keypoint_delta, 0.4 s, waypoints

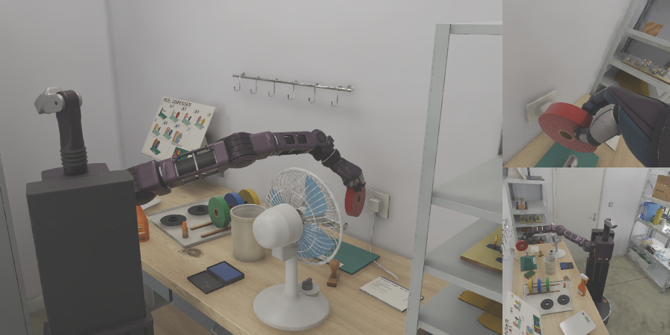R 323 533 1433, 25 92 29, 83 -5 -56, 20, tips 13 21 104, 20 53 106, 5 53 105, -8 34 48, -18 34 44. Base. Camera 783, 0 31 95, 100 1 0

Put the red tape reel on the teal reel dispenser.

R497575464522498490493501498t502519494i499491497m500492497r500500500l500500500 B500500500
